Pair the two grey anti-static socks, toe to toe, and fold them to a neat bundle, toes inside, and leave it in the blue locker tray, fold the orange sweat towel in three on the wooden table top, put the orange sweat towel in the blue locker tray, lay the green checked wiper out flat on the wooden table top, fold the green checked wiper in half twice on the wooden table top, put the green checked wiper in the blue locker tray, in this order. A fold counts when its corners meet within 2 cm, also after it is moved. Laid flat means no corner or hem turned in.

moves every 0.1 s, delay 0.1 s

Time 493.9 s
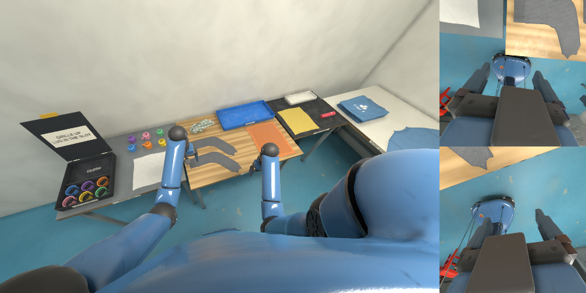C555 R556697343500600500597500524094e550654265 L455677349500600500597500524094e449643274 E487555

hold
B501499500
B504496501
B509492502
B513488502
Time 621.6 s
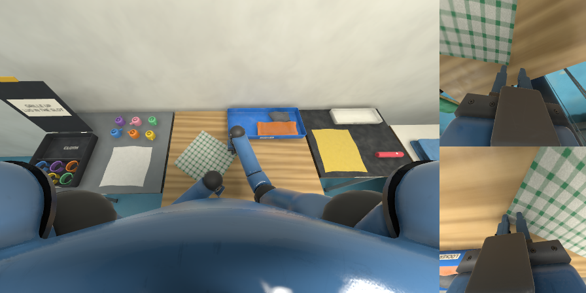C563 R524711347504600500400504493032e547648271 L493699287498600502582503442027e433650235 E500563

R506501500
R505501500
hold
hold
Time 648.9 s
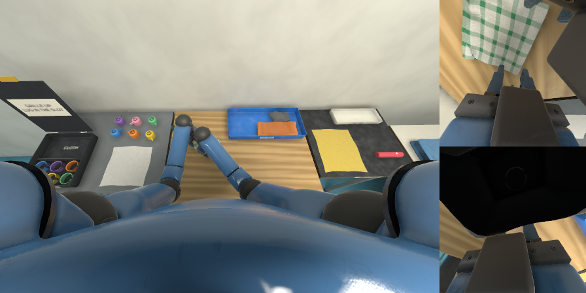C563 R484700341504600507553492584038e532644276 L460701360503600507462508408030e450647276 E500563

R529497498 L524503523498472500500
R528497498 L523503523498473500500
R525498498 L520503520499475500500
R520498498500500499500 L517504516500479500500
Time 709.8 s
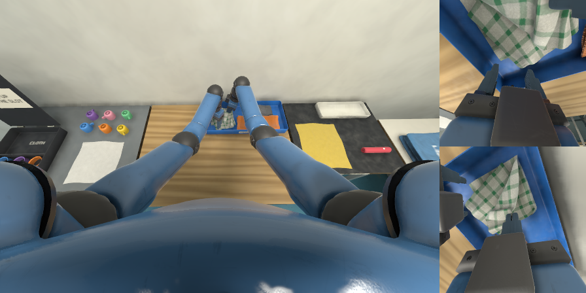C563 R513680404479597513526493596002e540616318 L490684383496599491585498447044e468619312 E500563

L493495510503473495500
L492499511504471494500
L492500511504472495500
L494499509504477496500
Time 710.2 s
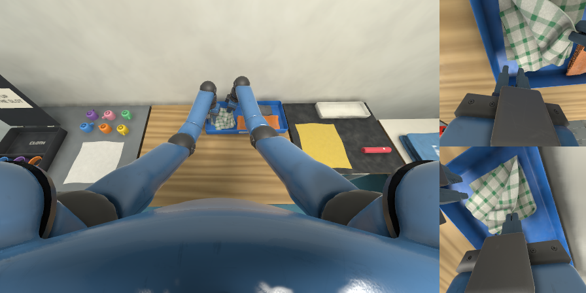C563 R513680404479597513526493596002e541616318 L487683387506600496599493486020e463621312 E500563

L496499506503483497500
L497500503501491498500
hold
hold
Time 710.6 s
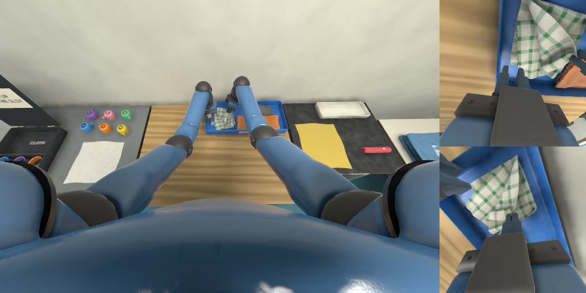C563 R513680404479597513526493596002e540616318 L486682389510600500599490502020e462623311 E500563

hold
L501508500
L502517500
L502521500
L501520500
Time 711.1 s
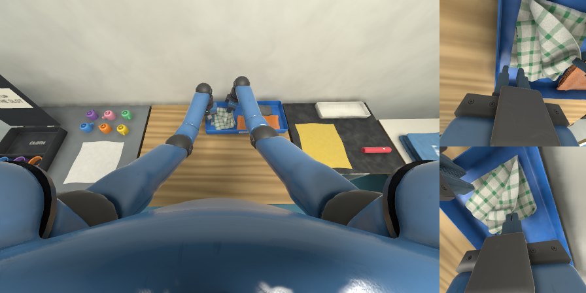C563 R513680404479597513526493596002e540616318 L486686389510600500600490501020e462622312 E500563

L500518500
L501514500501500500480
L503508500
L504503499
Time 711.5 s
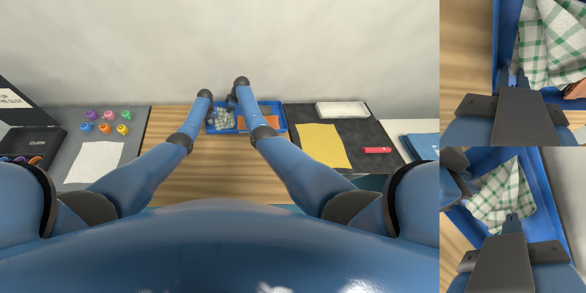C563 R513680404479597513526493596002e540616318 L487694390510600501600490501020e463620313 E500563

L506503498
L505503499499500500500
hold
hold
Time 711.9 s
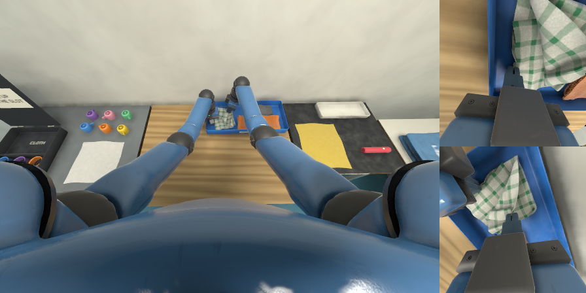C563 R513680404479597513526493596002e540616318 L488694390510599501599490501002e463620313 E500563

hold
hold
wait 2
R500497500 L500501498
R500490500e500492499 L500493498e500491500
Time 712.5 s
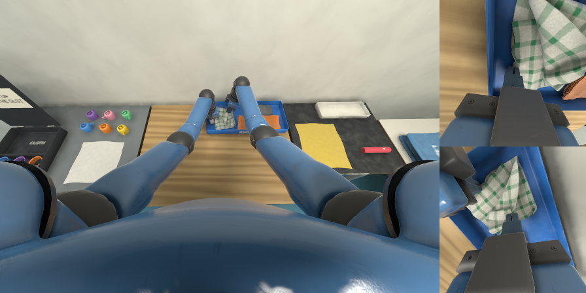C563 R513679404479597513526493596002e540617318 L489694390510599501599490501002e463620313 E500563

R500482500e500482500 L500484499e500481500
R500475500e500478500 L500476500e500478500
R500475499e500480500 L500475499e500481499
R500477499e500481500 L500477499e500481499
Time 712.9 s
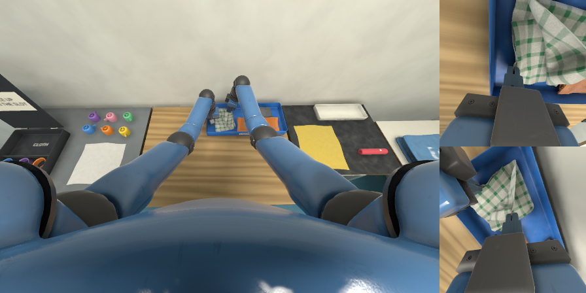C563 R513678404479597513526493596002e540615318 L489693389510599500599490501002e463619313 E500563

R500481500e500480500 L499481499e500480500
R500487500e500479500 L500486500e500478501
R500494500e500486500 L500494500e500485502
R500498500
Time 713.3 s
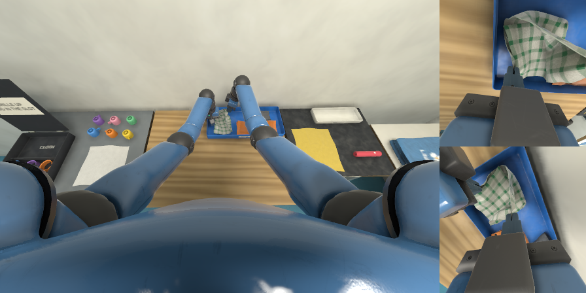C563 R513679404479597513526493596002e540616318 L489695389510599500599490501002e464619313 E500563

hold
hold
hold
hold
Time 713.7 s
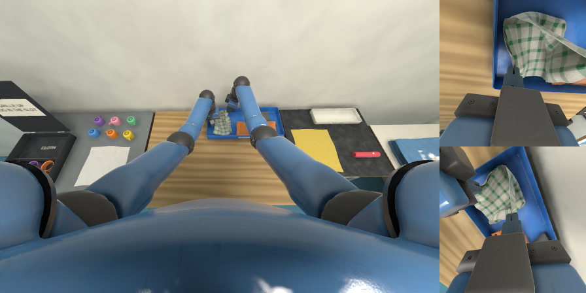C563 R513680404479597513526493596002e540616318 L489695389510599500599490501002e464620313 E500563

R495489499502497499500 L494487496502501500500
R491477498503494498500 L488475492505503501500
R487469496504492497500 L482466487507504501500
R485464495505491497500 L479460484507504502500
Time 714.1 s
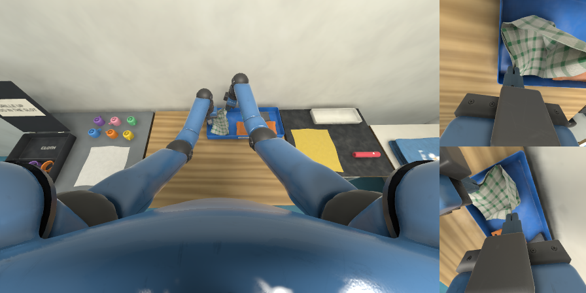C563 R510673403480597515520489597002e539618316 L485688387510599505600491498002e461626307 E500563

R483462496505491497500 L478457483508505502500
R483461497505491496500 L478457484508505502500
R482462497505490496500 L477458484508505502500
R481464496505490496500 L475458483508506502500
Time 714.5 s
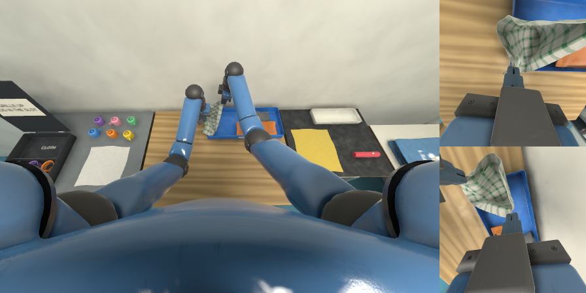C563 R502654402483596521504480598002e534618315 L474667379508598519599494489002e456637294 E500563

R479468496505489495500 L472462481510506503500
R476471496507486494500 L469465478513507504500
R474475495508485493500 L467468476514508505500
R473479494507485492500 L465471475514507505500
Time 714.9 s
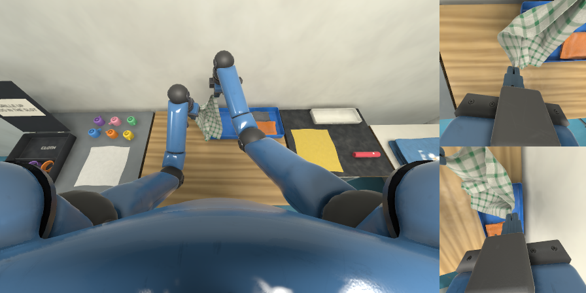C563 R492642400487595528482471594002e527616315 L462652370506593536598503478002e451643284 E500563

R472481495507485492500 L463473475514507505500
R472482495508484492500 L463475475515508506500
R471487495508484492500 L462479474512508507500
R470492495507484490500 L460483473509508507500
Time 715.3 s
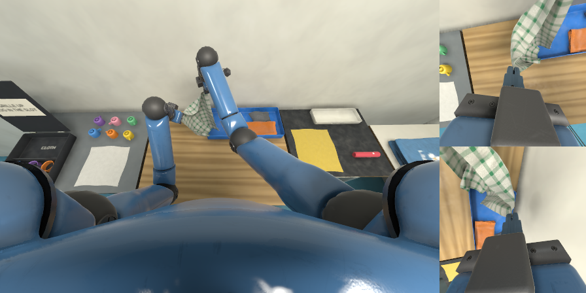C563 R479634397491593536457464583002e519613313 L445641358503584554594516469002e446648271 E500563

R468498494507483489500 L458489472506508507500
R467502494508482489500 L458494471504508508500
R468504495508483488500 L459496471503507508500
R469504495507484489500 L461496472503507507500
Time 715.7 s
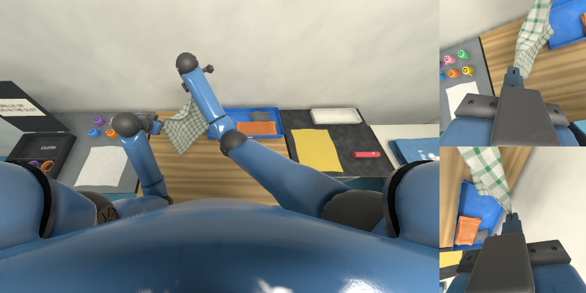C563 R465635395497589545431466564002e510612308 L427637345501580560587529460002e442650260 E500563

R474503495506486491500 L467497477502506506500
R482503496504490493500 L476498483501504505500
R490502498502494496500 L488499491501502503500
L496500498
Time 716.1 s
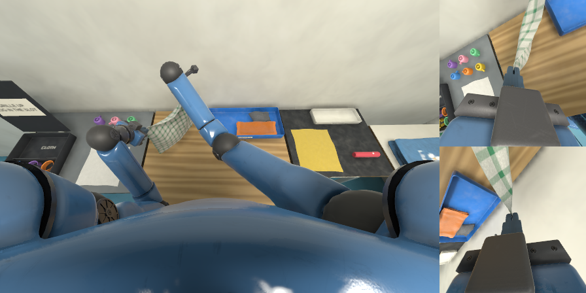C563 R456636393499587550418471550002e506611306 L416636338500578562582536455002e442651256 E500563

hold
hold
hold
R500499500
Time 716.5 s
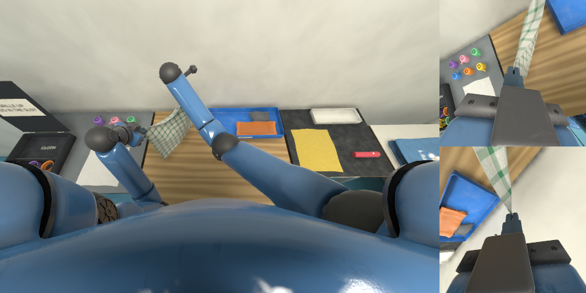C563 R456636393499587550418471549002e505611306 L416637338500579562582536455002e441651255 E500563

hold
hold
hold
hold
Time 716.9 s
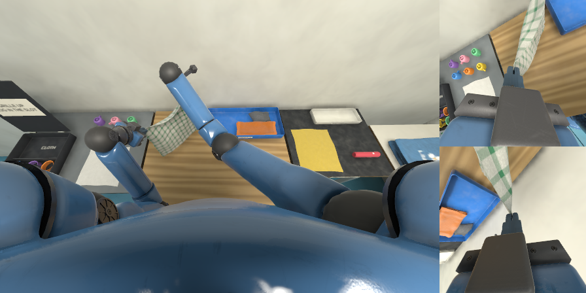C563 R456636393499587550418471549002e505611306 L416637338500579562582536455002e441651256 E500563

hold
hold
hold
hold
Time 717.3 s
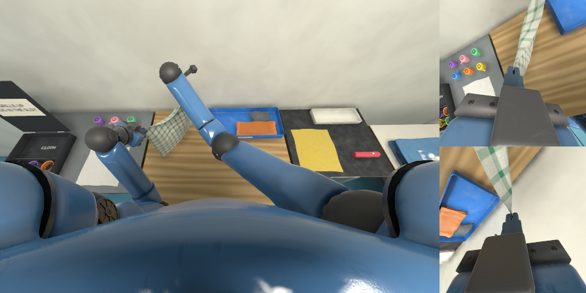C563 R456636393499587550418471550002e505611306 L416637338500579562582536455002e441651256 E500563

hold
hold
hold
hold
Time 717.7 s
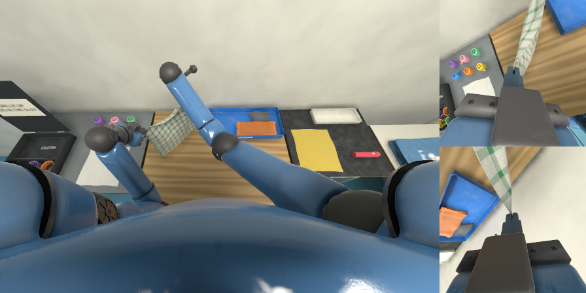C563 R456636393499587550418471550002e505611306 L416637338500579562582536455002e441651256 E500563

hold
hold
B500504500
B500514500
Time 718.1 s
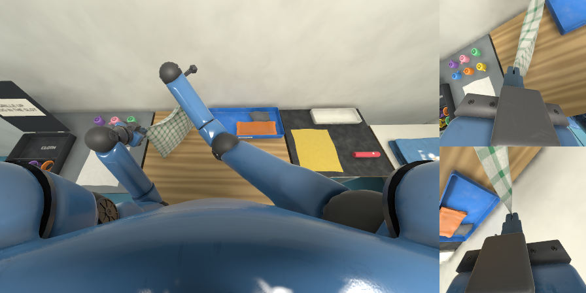C563 R456636393499587550418470550002e505611306 L416636338500579562582536455002e441651256 E500563

B500526501
B500536501
B500543501
B500546501
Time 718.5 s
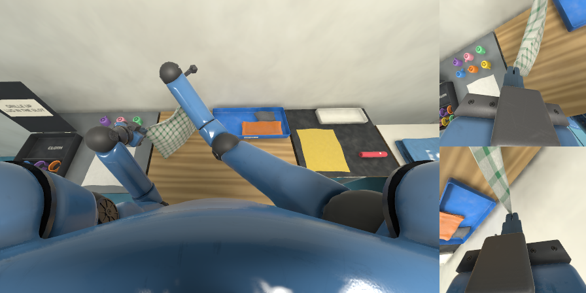C563 R456636393499587550418470549002e505611306 L416636338500579562582536455002e441651256 E500563

B500543501
B500537501
B500528501
B500516500
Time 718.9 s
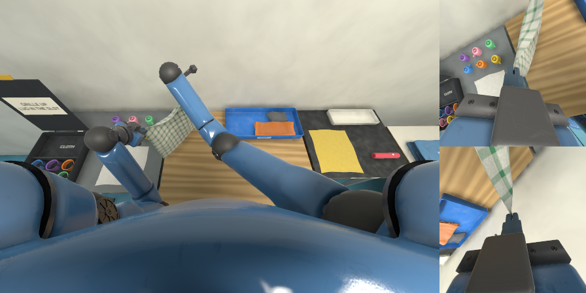C563 R457636393500587550418471550002e507610306 L417637338500579562582535455002e443651256 E500563

L504498500500500501500
hold
hold
hold
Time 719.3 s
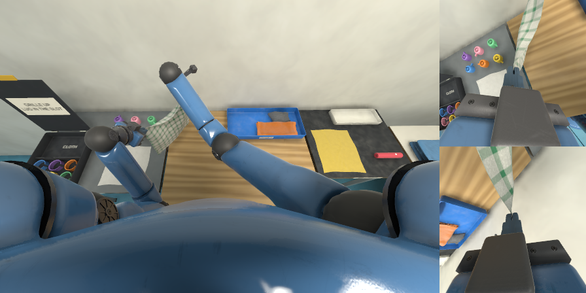C563 R456636393499587550418470550002e505610306 L416636338499579562582536455002e441651256 E500563

hold
hold
B500500500
hold
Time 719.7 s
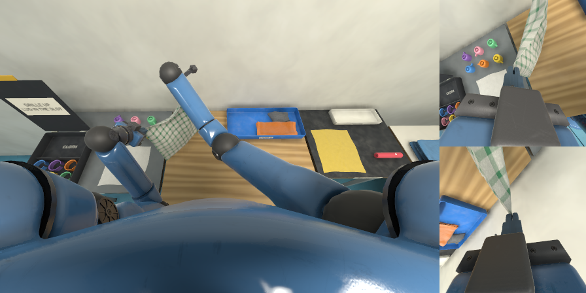C563 R457636393499587550418471550002e506611306 L417637338500579562582536455002e442651256 E500563

hold
hold
hold
hold
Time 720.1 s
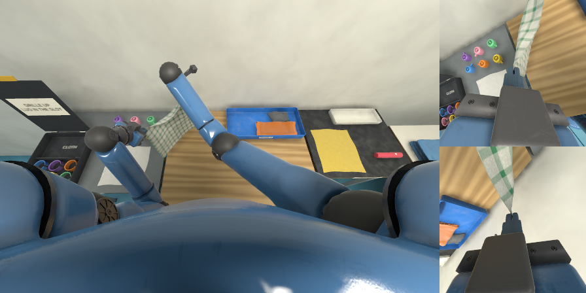C563 R456636393499587550418470550002e505610306 L416636338499579562582536455002e441651256 E500563

hold
hold
hold
hold
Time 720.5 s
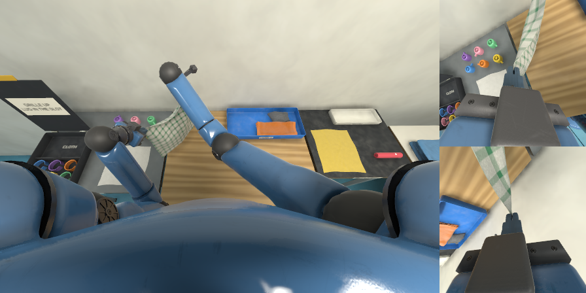C563 R456636393499587550418471550002e506611306 L416636338500579562582536455002e441651256 E500563

hold
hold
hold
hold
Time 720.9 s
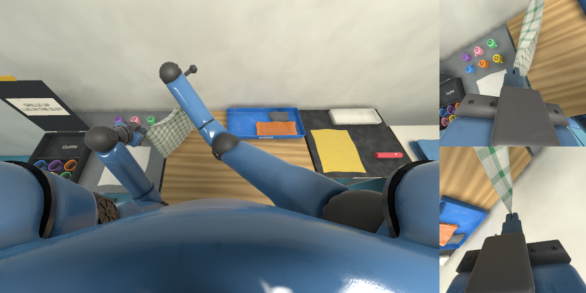C563 R456636393499587550418471550002e505611306 L416636338500579562582536455002e441651256 E500563

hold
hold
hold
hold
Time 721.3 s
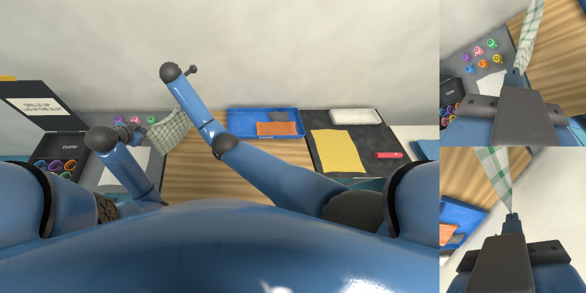C563 R456636393499587550418471550002e505611306 L416636338500579562582536455002e441651256 E500563

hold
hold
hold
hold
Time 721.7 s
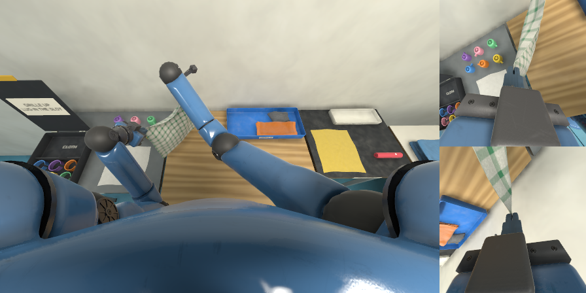C563 R456636393499587550418471550002e505611306 L416636338500579562582536455002e441651256 E500563

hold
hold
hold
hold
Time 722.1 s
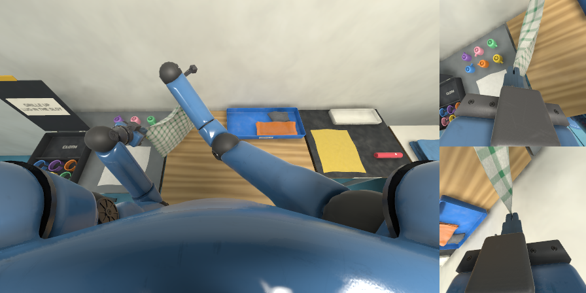C563 R456636393499587550418471550002e505611306 L416636338500579562582536455002e441651256 E500563

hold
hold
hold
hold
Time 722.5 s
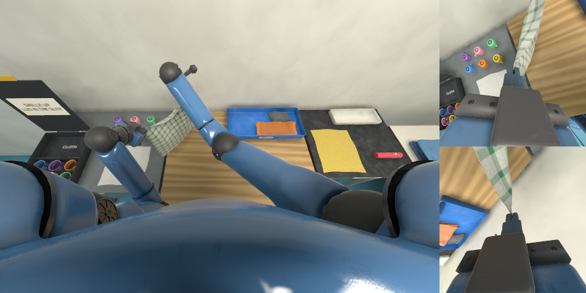C563 R456636393499587550418471550002e505611306 L416636338500579562582536455002e441651256 E500563

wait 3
R515501500498503502500 L507501505499503502500
R530505500495506503500 L515504508497506504500
R539514495493506503500 L524513502494506505500
R541522487492505503500 L529522493492505504500
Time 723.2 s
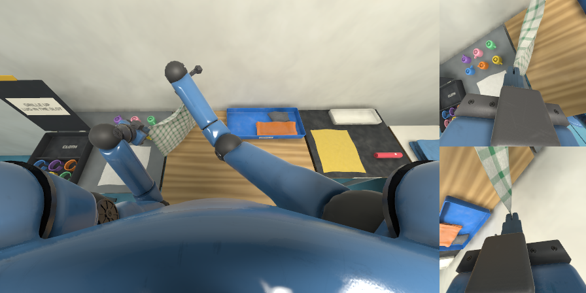C563 R463637393499588547421470554002e509613307 L419637340500580560579537451002e442651257 E500563

R538529479492503501500 L531529483490503502500
R533533474493501500500 L531533474489501500500
R531535471493500500500 L531534470489500499500
R531534470493500499500 L531533471490500499500
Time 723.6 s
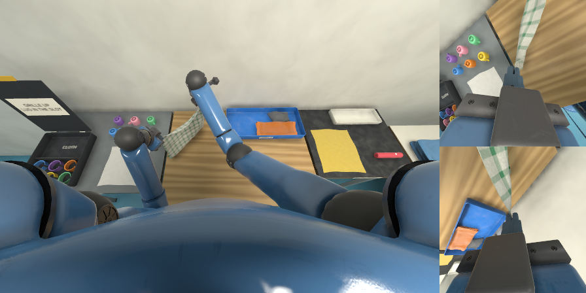C563 R481651384499593536425476561002e522628299 L434652332500589546575531441002e447651243 E500563

R533533471493500499500 L532533471491500500500
R533532471493500500500 L533532471491500500500
R534530471494500500500 L534530470492501500500
R534529470494500499500 L535528469493501499500
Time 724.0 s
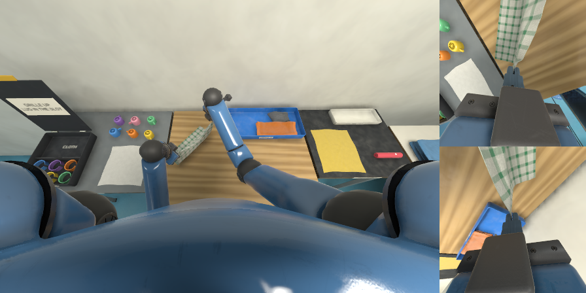C563 R494664372499596527425481563002e530637291 L447665321499594535575523438002e446650231 E500563

R535527469495500499500 L535527468493500499500
R535526468496500500500 L535526468493500499500
R535525468496500500500 L535524469494500499500
R534524470496500499500 L535524470493500498500
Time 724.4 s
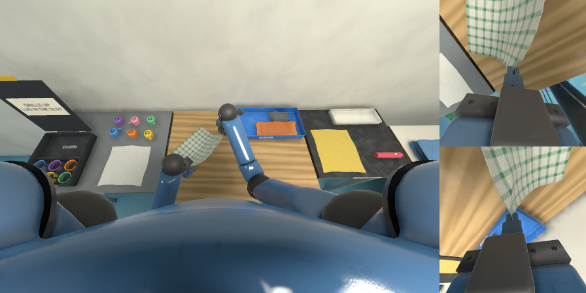C563 R511678357499598519425487564002e543647275 L464678305500597524575516436002e435647221 E500563

R533523471495500499500 L534523471491501496500
R533523471495500500500 L533522471490501495500
R532522472495500500500 L533522471490501495500
R532522472495500500500 L534521471490501494500
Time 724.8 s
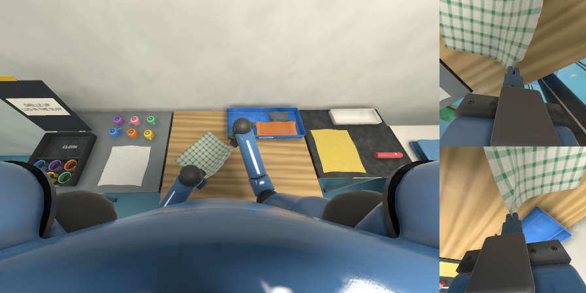C563 R526688344499599513425491565002e550650261 L479689292504599511575505434002e428647224 E500563

R530520473495500499500 L532519473490500493500
R528519474495500499500 L530518475491500493500
R527518476496500499500 L528517477493501493500
R526516477496500500500 L527516478494501492500
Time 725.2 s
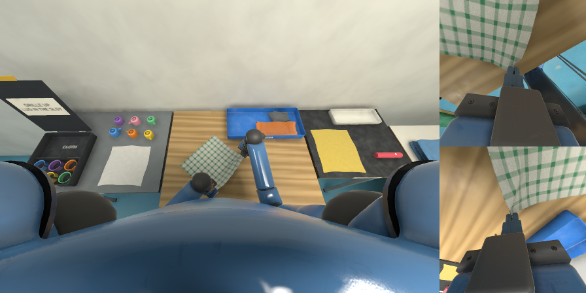C563 R539697332499600505424496565002e554652250 L492697280512599498574490434002e426647228 E500563

R522514480496500500500 L524514480495500492500
R518512483497500499500 L520511484496500493500
R510507490498500499500 L512505491497500495500
R503502497 L504501497
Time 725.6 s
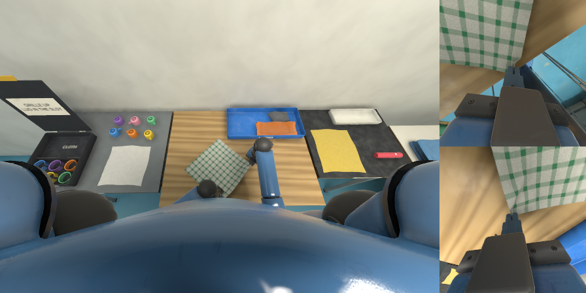C563 R548703324500600501425499566002e554652245 L502703272522597492572479435002e424647230 E500563

hold
hold
hold
hold
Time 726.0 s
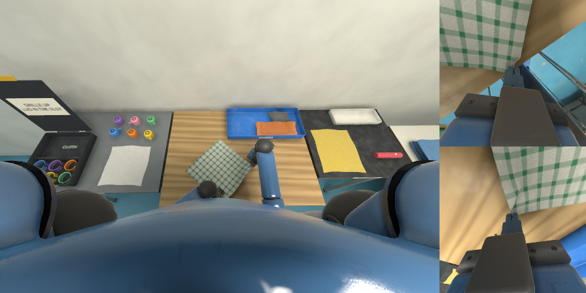C563 R549703324500600500424500566002e555652245 L502703272523597491572477435002e424647230 E500563

R495488505500501500500 L494488506501500502500
R488476511 L487476512503501505500
R481468518501501500500 L480469518504501507500
R475466523502501500500 L474467523505501508500
